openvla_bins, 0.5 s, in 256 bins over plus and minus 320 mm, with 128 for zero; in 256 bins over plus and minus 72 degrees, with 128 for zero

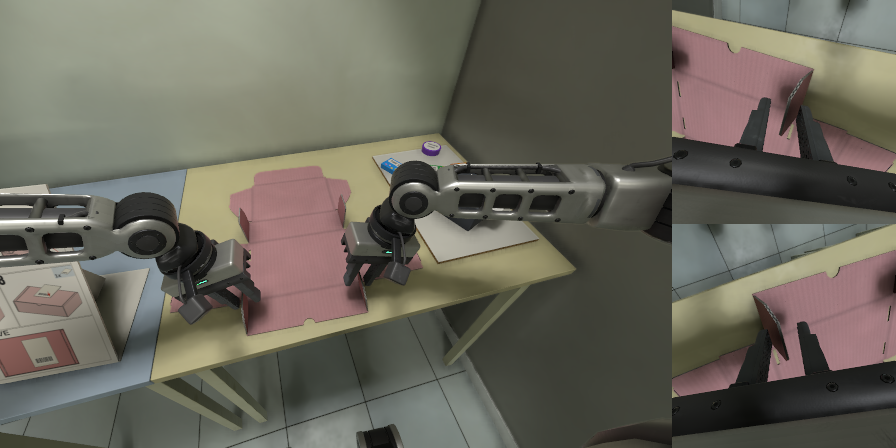R 42 99 504, -30 69 66, -93 -7 -35, 30. L -158 127 476, 30 60 74, -93 34 9, 30. Base. Head -10 47. Camera 501, 0 -68 -73

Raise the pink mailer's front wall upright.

129 128 128 128 128 128 69 127 128 128 128 127 129 69 128 128 128 128 128
